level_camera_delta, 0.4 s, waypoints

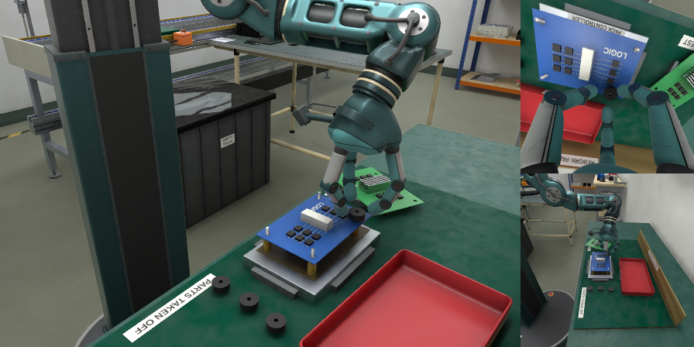R 142 328 550, 0 100 -1, 83 0 56, 36, tips 0 -26 152, 23 14 152, -23 13 152. Base. Camera 428, 0 46 89, 100 0 0

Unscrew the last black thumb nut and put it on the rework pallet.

R504500504501510500501t500500500i500500500m500500500 B500500500
